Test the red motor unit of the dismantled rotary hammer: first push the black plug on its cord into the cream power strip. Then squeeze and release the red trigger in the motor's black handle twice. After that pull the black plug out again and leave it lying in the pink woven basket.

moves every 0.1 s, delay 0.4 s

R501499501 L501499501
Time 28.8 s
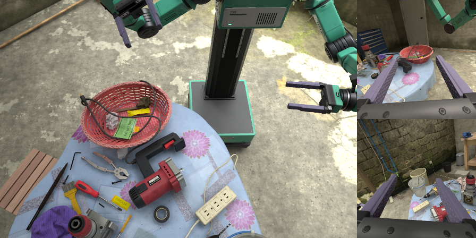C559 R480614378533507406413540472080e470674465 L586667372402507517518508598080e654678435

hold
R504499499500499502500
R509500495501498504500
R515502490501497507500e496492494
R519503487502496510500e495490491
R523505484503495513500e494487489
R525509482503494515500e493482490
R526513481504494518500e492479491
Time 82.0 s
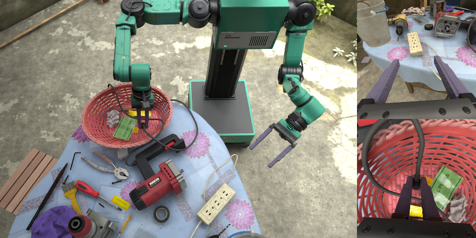C559 R467728377495594466402489485015e459665469 L570709337428537442437500578072e622720438

hold
hold
R500496502
R501492503
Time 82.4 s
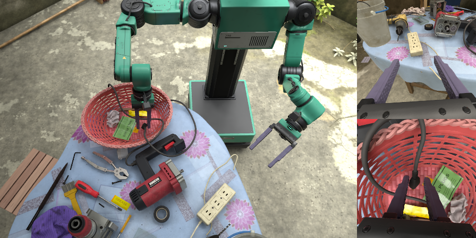C559 R467728377494594466402488485030e459665469 L570709337428537442437500578072e622720438

R502485506
R502479508
R503473510
R504469512
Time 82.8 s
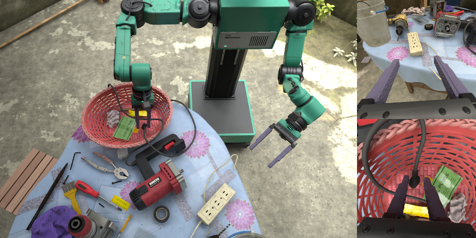C559 R467727378494594466402489485030e459665469 L570709337428537442437500578072e622720438

R505463514
R508460514
R514459513
R519460513
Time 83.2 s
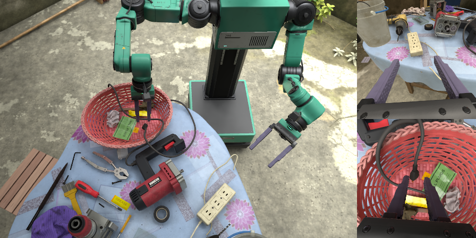C559 R468718381494594466402488485030e459663472 L570709337428537442437500578072e622720438

R523462512
R524464510
R519473507
R513483505
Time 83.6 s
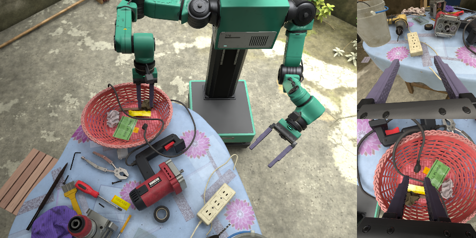C559 R473699387494594465402488485030e460660476 L570709337428537442437500578072e622720438

R507492503
hold
hold
hold
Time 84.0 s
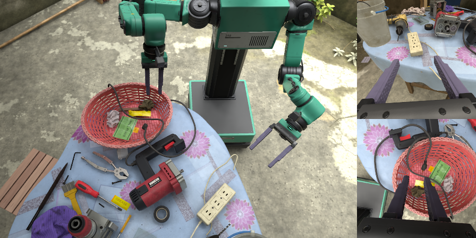C559 R480688390494594466402488486030e459661472 L570709337428537442437500578072e622720438

R501499501
hold
hold
hold
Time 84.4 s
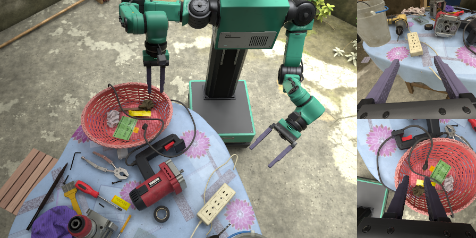C559 R481687390494594466402489485030e459662470 L570709337428537442437500578072e622720438

hold
hold
hold
hold
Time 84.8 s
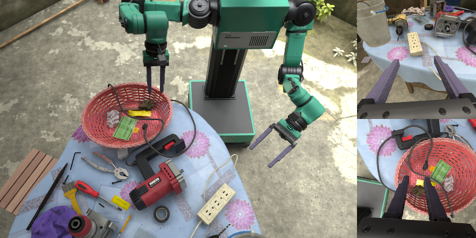C559 R481687390494594466402489485030e459662470 L570709337428537442437500578072e622720438

hold
hold
hold
hold
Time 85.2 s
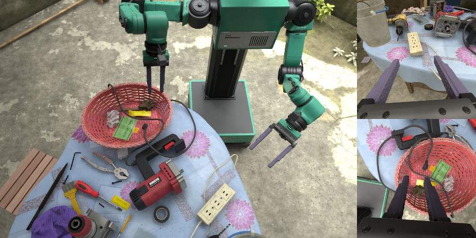C559 R481687390494594466402489485030e459662470 L570709337428537442437500578072e622720438

done
